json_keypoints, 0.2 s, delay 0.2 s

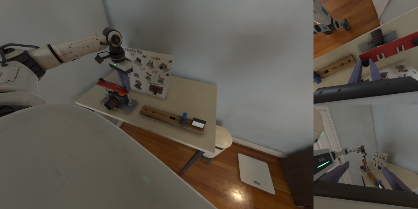R 434 -165 1195, 2 100 -7, 94 -4 -34, 128. L 408 491 969, 1 0 -100, 2 100 0, 26. Base. Head 38 48. Camera 132 49 1362, 53 41 -74, 62 -79 0
{"right": {"points": [431.7, -284.8, 1203.2, 364.5, -162.0, 1220.3, 503.4, -168.2, 1169.5]}, "left": {"points": [407.4, 491.7, 1088.7, 408.6, 514.3, 968.6, 407.7, 468.2, 968.8]}, "base": [0.0, 0.0, 0.000], "head": [0.664, 0.836]}

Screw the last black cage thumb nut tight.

{"right": {"points": [431.5, -284.8, 1203.2, 364.5, -162.0, 1220.3, 503.4, -168.3, 1169.6]}, "left": {"points": [408.2, 490.8, 1088.7, 408.8, 521.7, 968.8, 407.6, 460.6, 968.6]}, "base": [-0.1, 0.0, 0.000]}
